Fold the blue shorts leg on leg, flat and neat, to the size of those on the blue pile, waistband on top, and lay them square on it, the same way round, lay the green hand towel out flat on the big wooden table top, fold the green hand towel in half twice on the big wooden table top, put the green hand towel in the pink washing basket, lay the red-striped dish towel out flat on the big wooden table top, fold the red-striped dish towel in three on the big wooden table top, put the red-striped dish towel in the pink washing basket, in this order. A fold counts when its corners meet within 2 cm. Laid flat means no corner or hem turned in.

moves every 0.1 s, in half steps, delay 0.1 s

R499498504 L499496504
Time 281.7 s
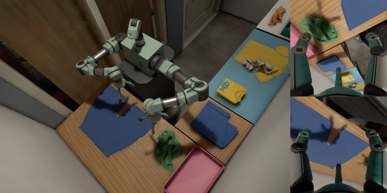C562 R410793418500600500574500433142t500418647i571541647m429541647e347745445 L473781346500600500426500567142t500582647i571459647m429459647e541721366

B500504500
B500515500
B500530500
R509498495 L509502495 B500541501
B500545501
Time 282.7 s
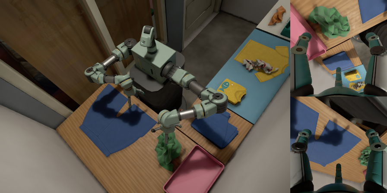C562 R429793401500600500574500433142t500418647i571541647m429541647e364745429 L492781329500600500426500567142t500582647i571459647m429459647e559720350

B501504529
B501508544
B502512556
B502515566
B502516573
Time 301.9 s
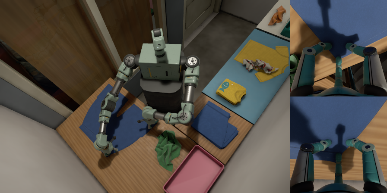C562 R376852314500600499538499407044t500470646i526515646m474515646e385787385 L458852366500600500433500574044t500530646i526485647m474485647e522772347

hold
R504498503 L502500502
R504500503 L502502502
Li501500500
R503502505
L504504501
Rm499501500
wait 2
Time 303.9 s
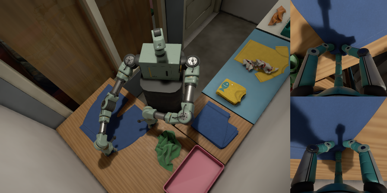C562 R376852314500600499538499407025t500480647i518510647m481510647e385787384 L458852366499600500433500574020t500517647i519490647m487492647e523772347

Rt500506499i494497499m505498500 Lt500494500m505503500
Rt500507499i493497499m505497500 Lt500494500i496501500m505503500
Rt500507499i493497499m505497500 L504502503t500494500i499500500m505503500
Ri494498500m505497500 L504504503t500499499m506503499
R503502505t500506500i495497500m505497500 Lt500490495i487506494m512507493
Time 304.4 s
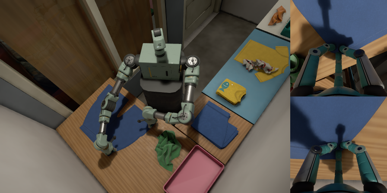C562 R376852314500600499538499407012t500488647i512506647m486508647e385787384 L458852366500600500433500574012t500511648i518491648m490495648e523772347

Rt500505500i495497500m500500499 Lt500480489i474514485m523513483
Rt500506499i494497499m500500499 Lt500472482i465519474m532518471
Rt500507499i493496499 Lt500473481m532519470
R503504505t500509496i489494494m509495496 Lt500474482m532520471
Rt500519489i477486483m522487487
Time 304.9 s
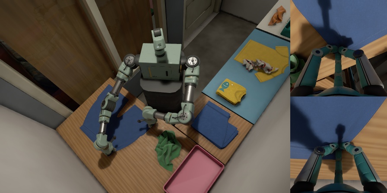C562 R376852314500600499538499407006t500492648i508505649m487508646e385787384 L458852366500600500433500574002t500508646i510496644m493495646e522772347

R503504505t500528480i467480469m533481475
Rt500529479i466479468m532481474 L504504501
R501502504m529482475
hold
hold
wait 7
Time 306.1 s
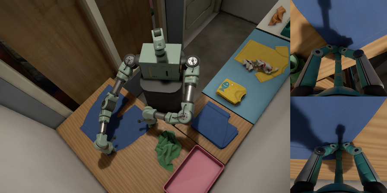C562 R376852314500600499538499407001t500493647i507506648m492506645e385787384 L458852366500600500433500574002t500508646i510496644m493495647e523772347

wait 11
R502498502 L504502503
R501496504 L504498503
R501490504 L502490502
R499484504 L502484502
R499478504 L501480504i472514477
R499474506 L501478504
R501474506 L501476504
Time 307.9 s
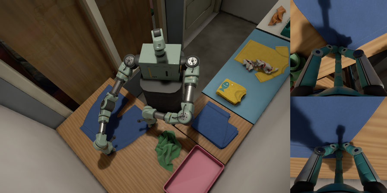C562 R376849314500600500538500407001t500493647i506506647m492506644e384787385 L458850366500600500433500574002t500508646i510496644m493495647e522770347

R499474506 L501476504
R499476504 L501476504
R501476504502500500500 L501478504
R502480502 L502480502
R502484502 L502486502
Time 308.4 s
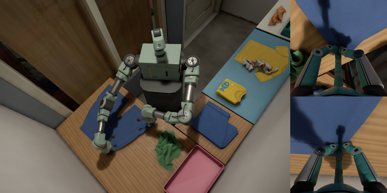C562 R375845314500600500538500407001t500493647i506506647m492506644e382785385 L458845367500600500433500574002t500508646i510496644m493495647e522767346

R503490505 L502490502
R503492505
hold
hold
R506494501498500500500 L506494499
R508492499496500499500 L509490497
